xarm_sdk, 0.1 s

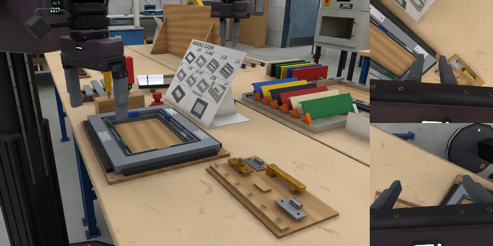R 377 -243 267, 0 0 -100, -96 26 0, 110. L 496 299 316, -1 -1 -100, 99 -11 -1, 26. Base. Camera 706 -700 452, -31 87 -37, 94 33 0
right.set_servo_cartesian([377.1, -243.4, 267.2, 180.0, 0.0, -105.2])
right.set_gripper_position(850)
left.set_servo_cartesian([495.6, 299.3, 316.0, -179.5, 0.7, 83.6])
left.set_gripper_position(204)
base.move(0.0, 0.0, 0.0)

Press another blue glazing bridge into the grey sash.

right.set_servo_cartesian([376.9, -243.6, 267.3, 180.0, 0.1, -105.2])
left.set_servo_cartesian([517.3, 356.1, 316.8, -179.7, 0.1, 79.1])
base.move(0.0, -0.1, 0.0)
